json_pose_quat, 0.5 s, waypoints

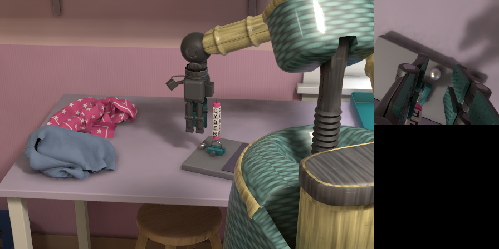R 782 -15 101, 0 0 -100, 84 -54 0, 30. Camera -774 502 870, 86 -27 -43, -30 -95 -1
{"arm": {"position": [0.782, -0.015, 0.101], "rotation": [0.002, 0.878, 0.479, 0.000], "gripper": 0.030}}

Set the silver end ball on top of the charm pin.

{"arm": {"position": [0.782, -0.016, 0.043], "rotation": [-0.002, 0.849, 0.529, 0.001]}}
